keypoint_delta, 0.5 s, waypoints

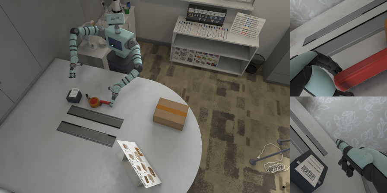R -783 1536 1314, -8 91 -41, -15 -42 -90, 0, tips 54 80 67, 19 47 71, 4 48 74. L -380 1678 1080, -30 95 4, 12 0 99, 43, tips 12 -12 104, 17 -67 105, 4 -68 105. Base. Camera 2758, -1 82 57, 100 2 0

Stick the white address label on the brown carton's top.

R500500500t500500500i500500500m500500500 L502429515500499496501499505t500500500i501499500m500501500 B500500500
